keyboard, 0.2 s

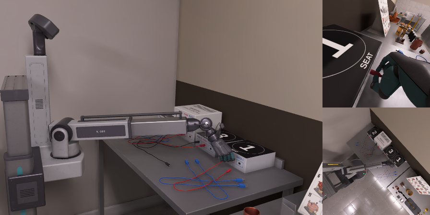R 377 653 1521, 32 92 23, 46 6 -88, 0, tips 17 36 105, 19 58 103, 7 32 70, -7 29 64, -17 31 56. Base. Camera 683, 1 24 97, 100 -3 0

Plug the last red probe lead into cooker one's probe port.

> a1 r1 s1 thumb -2 -7 3 index -1 7 3 little -1 0 -1
